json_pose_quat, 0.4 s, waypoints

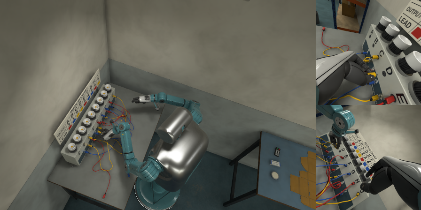R 518 -169 247, 65 29 -70, 40 66 63, 13, tips 15 27 124, 16 66 126, 6 44 74. L 562 169 150, 86 3 -51, 28 -87 41, 0, tips 15 -38 124, 16 -59 125, 7 -45 63. Base. Camera -80 610 1726, 25 -50 -83, -78 -62 14
{"right": {"position": [0.518, -0.169, 0.247], "rotation": [0.278, 0.313, 0.869, 0.265], "gripper": 0.013, "thumb": [0.015, 0.027, 0.124], "index": [0.016, 0.066, 0.126], "middle": [0.006, 0.044, 0.074]}, "left": {"position": [0.562, 0.169, 0.150], "rotation": [0.114, 0.837, 0.231, 0.483], "gripper": 0.000, "thumb": [0.015, -0.038, 0.124], "index": [0.016, -0.059, 0.125], "middle": [0.007, -0.045, 0.063]}, "base": [0.000, 0.000, 0.000]}

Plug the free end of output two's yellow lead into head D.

{"right": {"position": [0.518, -0.168, 0.247], "rotation": [0.278, 0.312, 0.869, 0.265], "gripper": 0.014, "thumb": [0.015, 0.027, 0.125], "index": [0.015, 0.066, 0.126]}, "left": {"position": [0.581, 0.176, 0.145], "rotation": [0.106, 0.832, 0.249, 0.484], "thumb": [0.020, -0.063, 0.112], "index": [0.021, -0.033, 0.113]}}
